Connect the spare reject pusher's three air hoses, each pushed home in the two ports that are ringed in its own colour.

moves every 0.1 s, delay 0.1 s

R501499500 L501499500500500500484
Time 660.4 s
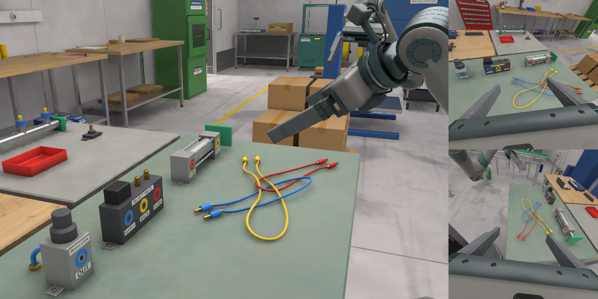C520 R599545561458560432414497550128e682563635 L530551421446556563561473575128e626573373

L501501506500501500500
L501504514499502500484
L500509529497504501500
L500515543496507501484
L499520556494510501500
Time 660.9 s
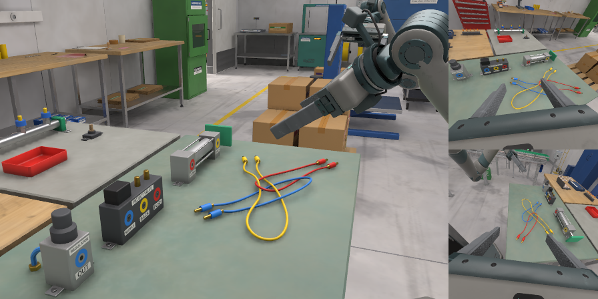C520 R599545561458560432414497550128e682562635 L530552426448557564562475574082e626573373

L500524565493512501484
L499525570492514501500
L500526572491515501484
L500526573490516501500
L500527573490517501486
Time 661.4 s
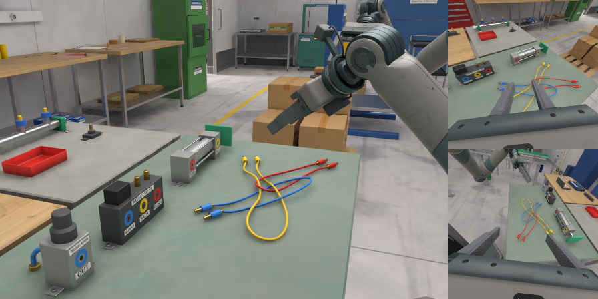C520 R599545561458560432414497550128e682562635 L529562451458563565574482565048e617573376

L500527573490518501500e447493517
L500528572490518501500e445494524
L500528572489519501500e442496531
L500527571489519501500e442497538
L500527571489518501500e444500547
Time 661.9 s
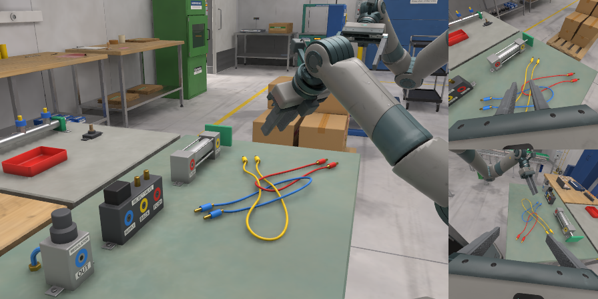C520 R599545561458560432414497550128e682562635 L528573479473571564588491547034e598571382

L500527571489518501500e447503554
L499527571490517501500e452506561
L499528571490517501500e456507566
L499530570491516501500e463508568
R502499500 L499532568491516501500e470508568
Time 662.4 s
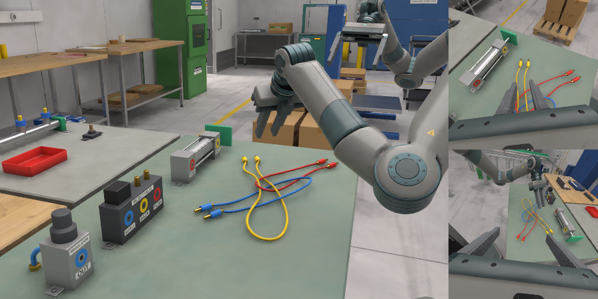C520 R599545561458560432414497550128e682562635 L528584506486580558596497527034e578572402

L499534561492514501500
L499534552494511501500
L500531539495508501500
L500526527497506501500
L500517516498504501500
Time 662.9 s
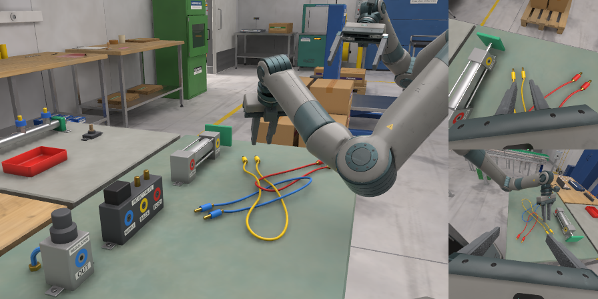C520 R599545561458560432414497550128e682562635 L527597527495585552599499511034e569575424

hold
hold
L501500501
hold
hold
hold
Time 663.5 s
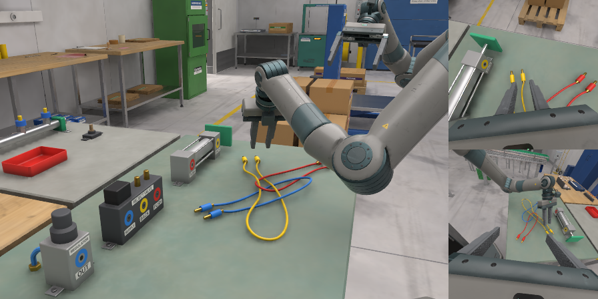C520 R599545561458560432414497550128e682562635 L527601531496586551600500508034e569576428

hold
hold
L501498499
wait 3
L501505502
L501512506
L500522512500499500500
L499528517
L499531519
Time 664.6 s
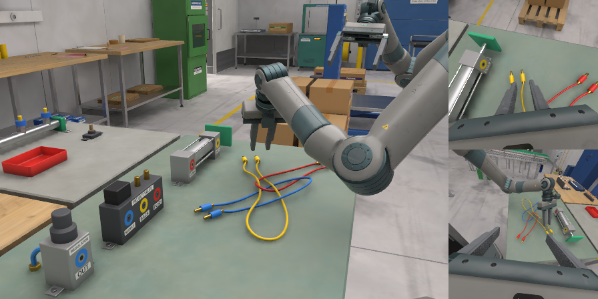C520 R599545561458560432414497550128e682562635 L527605533496586551600500509034e570577430

L500530518
L500524514
L500518510
L501511506e505506509
hold
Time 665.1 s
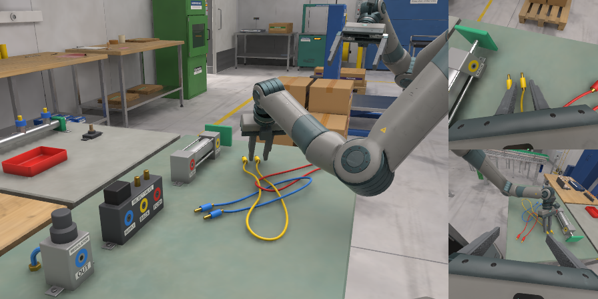C520 R599545561458560432414497550128e682562635 L526614538495586551600500509034e572580434

hold
L500500500500499500466
hold
hold
hold
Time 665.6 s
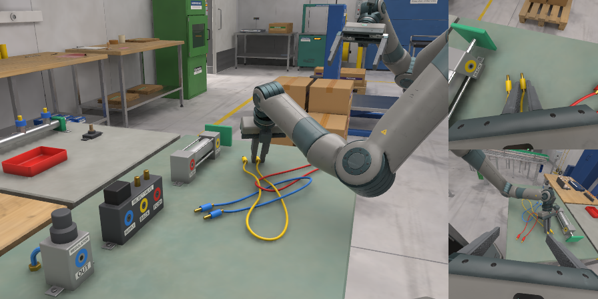C520 R599545561458560432414497550128e682562635 L526616539495586551600500510015e573581436

hold
hold
L500491500
L499482501
L498475502500496500500
L496473502500490500500
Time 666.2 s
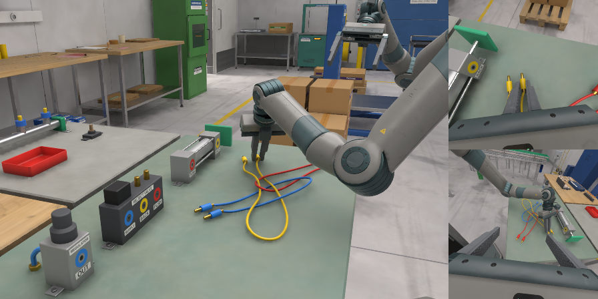C520 R599545561458560432414497550128e682562635 L526613540495586551599500510015e572580436

L495475503500484500500
L494478503500479500500
L493482503500476501500
L492485503500475501500
L491489505501475501500e509509522
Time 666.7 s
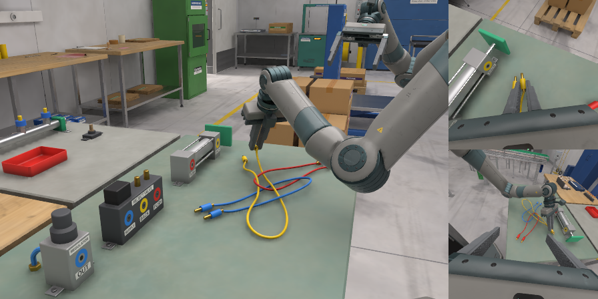C520 R599545561458560432414497550128e682562635 L523605541483586548595500533015e572580439

L490492506501475500500e509509526
L489496506500475500500e509508527
L488498506500474500500e503503523
L487500505500474501500e497498518
L486501504500474501500e492494514
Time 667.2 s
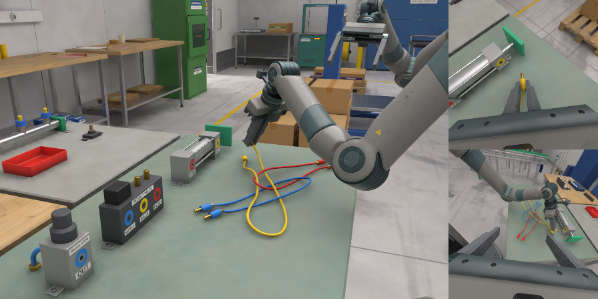C520 R599545561458560432414497550128e682562635 L518603543467586539576500565015e575583449

L486501503500475500500e489491513
L486501503500475500500e487489515
L485501503500475500500e486488516
L485502502500476501500e485486515
L486502502500478501500e483484513
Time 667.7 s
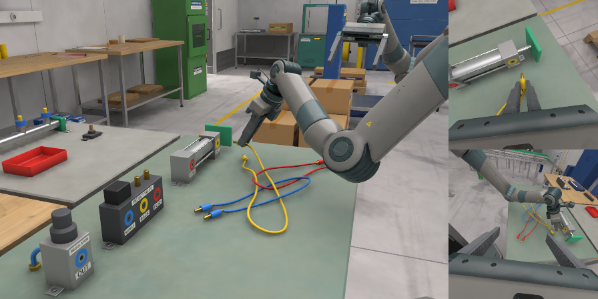C520 R599545561458560432414497550128e682562635 L513604545457586528554500584015e571580453

L487502502500482500500e482482510
L487502502500487500500e483483508
L488501503500492500500e485485506
L491501502
hold
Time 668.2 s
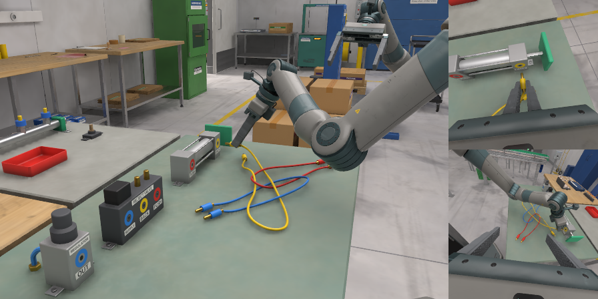C520 R599545561458560432414497550128e682562635 L508605546452586518535500594015e565574456

hold
L500499499501500500500
hold
hold
L498499500500499500500e496495502
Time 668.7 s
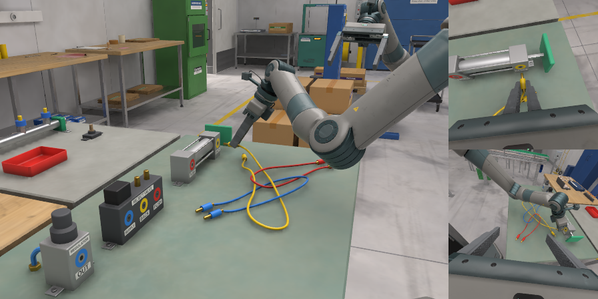C520 R599545561458560432414497550128e682562635 L507605546452586518535500594015e564573456

L494498500e492491503
L490498502e488487503
L487499503500499499500e487486504
L485499505e487485505
L484498505e487484505
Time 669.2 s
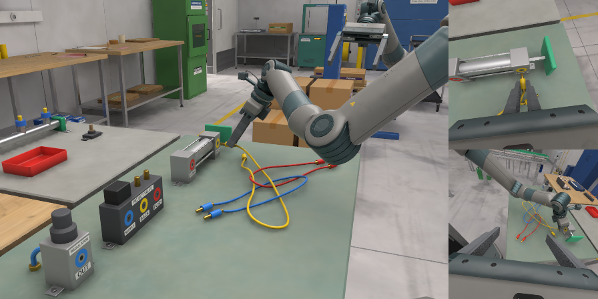C520 R599545561458560432414497550128e682562635 L503605547452586517534500594015e560569457

L484499505e487484504
L484498505501500501500e488485504
L482498505501500503500e489486503
L480498506502500504500e490487503
L480498506502500505500e490487502
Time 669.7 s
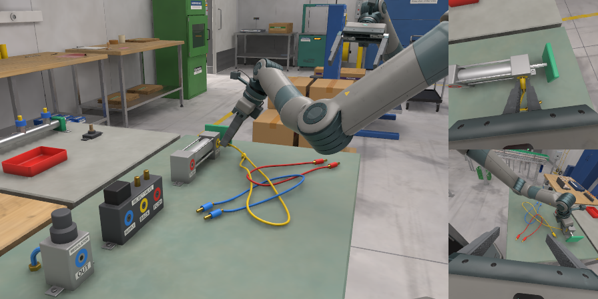C520 R600545561458560432414497550128e682562635 L499605549452586517534500594015e556564458

L478498506e491488502
L481498505e493491501
L482498505e496494500
L488498503502500504500e494493497
L496498500502500503500e493491493
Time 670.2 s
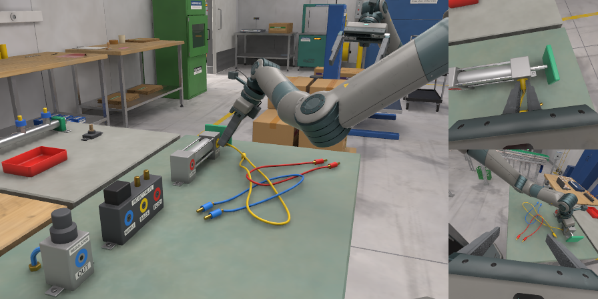C520 R600545561458560432414497550128e682562635 L498605549453586517534500594015e554561458

L501498498501500502500e494492491
L504499497501500501500e496496492
L505499497
hold
hold
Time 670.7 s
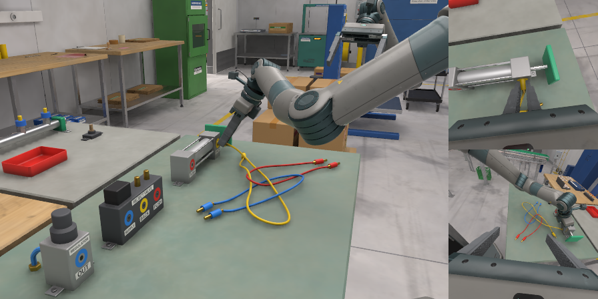C520 R598545562458560432414498550128e682563635 L498605549452586517534500594015e551558456

hold
hold
hold
L504498498500499500520
hold
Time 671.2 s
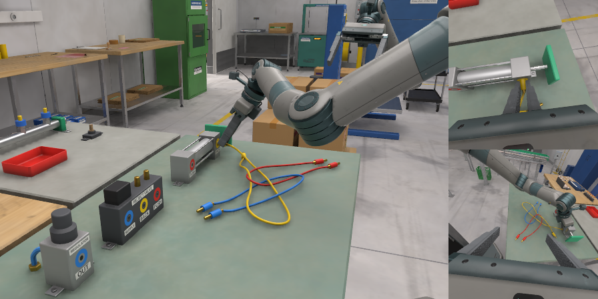C520 R599545561458560432414497550128e682562635 L498606549452586518534500594020e551558455

L501498499500500500500
hold
hold
L501498499
L506492497
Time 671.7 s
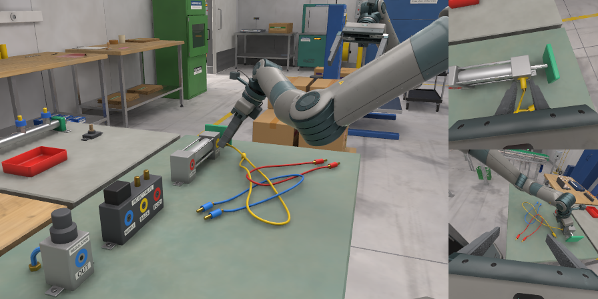C520 R599545561458560432414497550128e682562635 L498606549452586517534500594035e551559455

L511484494
L516475489500502500500
L518469484500504500500
L518470481500511500500
L517473479500517500510
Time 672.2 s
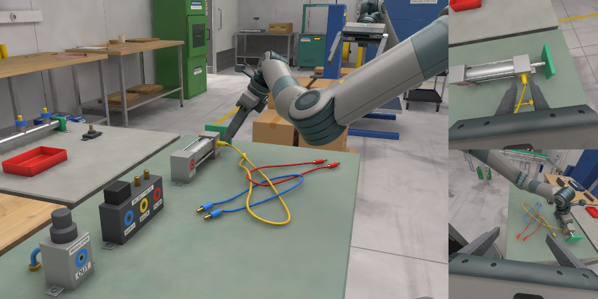C520 R599545561458560432414497550128e682562635 L503597545452586520538500593035e550557450

L514480477499522499500
L512485477499525499500
L510489477500526499500
L509492477500526500500
L507495477500526500500
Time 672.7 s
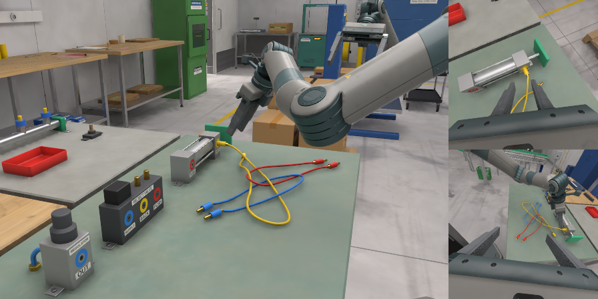C520 R599545561458560432414497550128e682563635 L508592538460586531562500579045e548553436

L506497477500526500500
L505499477500526499500
L505500477500526499500
L505501477500526499500
L505502477500526500500
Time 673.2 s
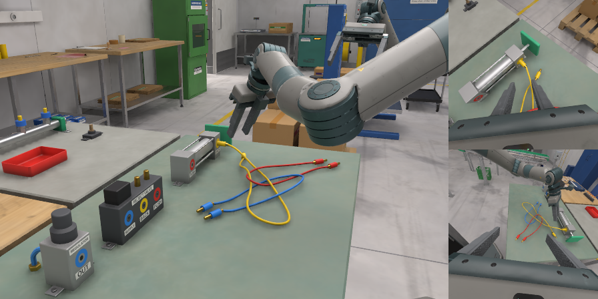C520 R599545561458560432414497550128e682563635 L510591528475586544587500550045e549546418

L505504476500526500500
L504505476500525500500
L505508476500525500500
L505511477500525500500
L505514481500523500500
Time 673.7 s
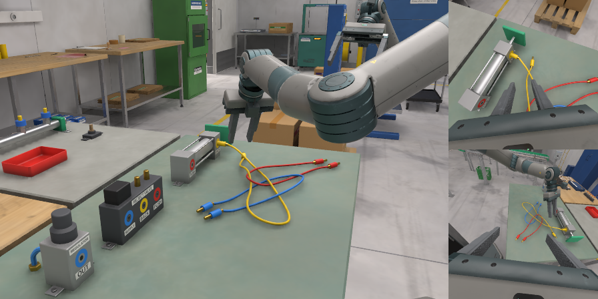C520 R599545561458560432414497550128e682563635 L511594520489587549598500522045e550542409

L504516487500520500500
L503515494500515500500
L503513500500511500500
hold
hold
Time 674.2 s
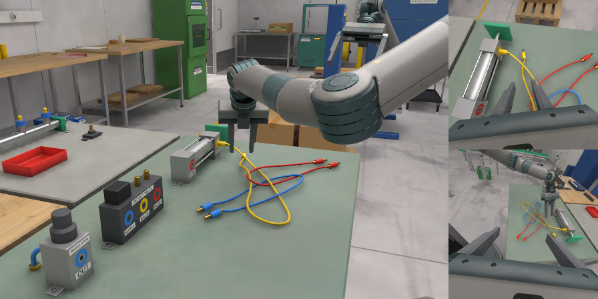C520 R599545561458560432414497550128e682562635 L512599516501586550600500499045e551541407

hold
L501500500500501500500
hold
L501499500
hold
hold
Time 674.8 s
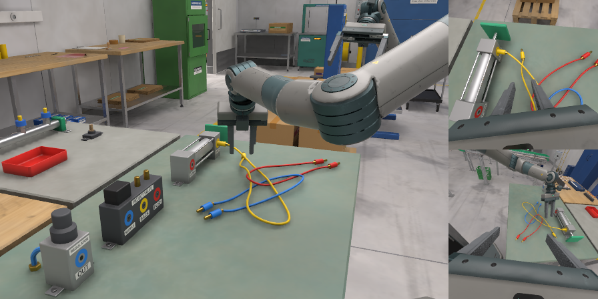C520 R599545561458560432414497550128e682562635 L512600517502586550600500497045e551542407

hold
hold
L502499500
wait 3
L501504504500500500475
L501511507
L501521513
L501529517
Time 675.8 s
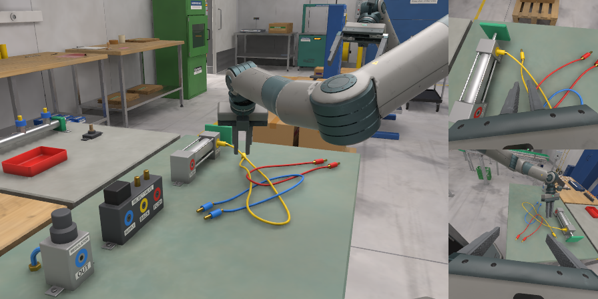C520 R599545561458560432414497550128e682562635 L512602518502586550600500497020e551544409

L501531518
L502529518
L502524514
L502518511
L501511506
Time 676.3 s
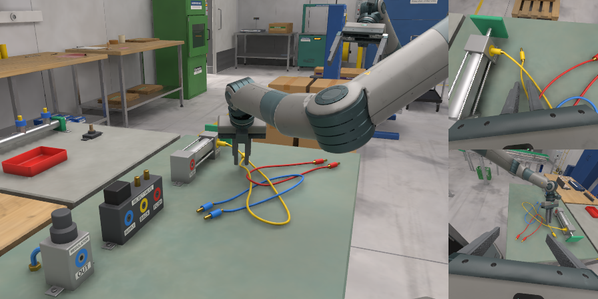C520 R599545561458560432414497550128e682562635 L512613524502586550600500497020e552549416

hold
hold
L501500500499500500487
L501499500
hold
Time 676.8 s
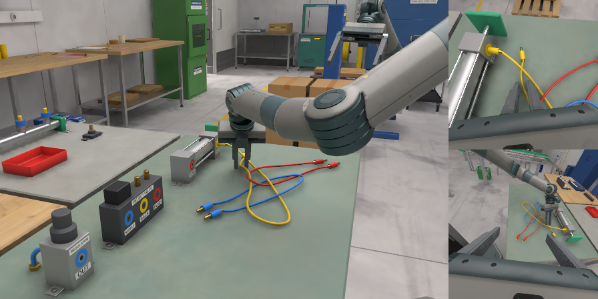C520 R599545561458560432414497550128e682562635 L512615525502587550600500497014e552550417

hold
hold
hold
L498496493
L494494486
L489493475501501501500
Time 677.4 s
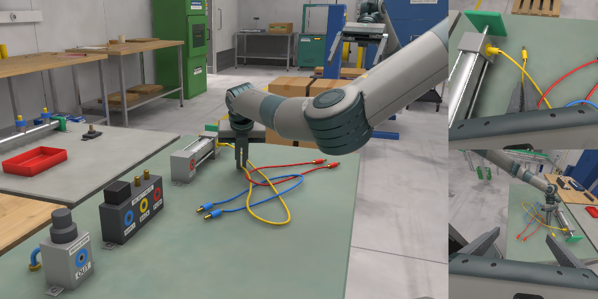C520 R599545561458560432414497550128e682562635 L512615525502587549600500497006e552550417

L486493467
L483495461501502501500
L481497458
L481500458500502500500
L482502461
